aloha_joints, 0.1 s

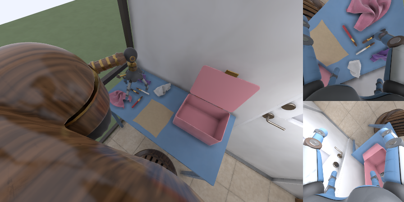R joints 78 99 -80 100 100 -98 -67, 605 -543 1288, 0 0 -100, 0 100 0, 195, tips 0 -110 179, 109 0 179, 0 109 179, -109 0 179. L joints 91 67 -97 123 67 -97 -47, 485 469 1002, -1 0 -100, -20 98 0, 164, tips 0 94 179, 146 0 158, 0 -90 179, -146 0 158. Torso joints 459. Base. Head 35 58. Camera 92 39 1685, 43 31 -85, 57 -82 0
[1.593, 1.178, -1.696, 2.143, 1.174, -1.684, -0.814, 0.84, 0.000, 0.094, 0.179, 0.146, 0.000, 0.158, 0.000, -0.090, 0.179, -0.146, 0.000, 0.158, 1.366, 1.719, -1.395, 1.743, 1.750, -1.716, -1.168, 1.00, 0.000, -0.110, 0.179, 0.109, 0.000, 0.179, 0.000, 0.109, 0.179, -0.109, 0.000, 0.179, 0.459, 0.000, 0.000, 0.000, 0.612, 1.012]

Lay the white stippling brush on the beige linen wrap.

[1.579, 1.159, -1.689, 2.114, 1.158, -1.690, -0.744, 0.76, 0.000, 0.087, 0.179, 0.146, 0.000, 0.157, 0.000, -0.079, 0.179, -0.146, 0.000, 0.157, 1.366, 1.720, -1.394, 1.742, 1.750, -1.716, -1.168, 1.00, 0.000, -0.110, 0.179, 0.109, 0.000, 0.179, 0.000, 0.109, 0.179, -0.109, 0.000, 0.179, 0.458, 0.000, 0.000, 0.000, 0.611, 1.012]
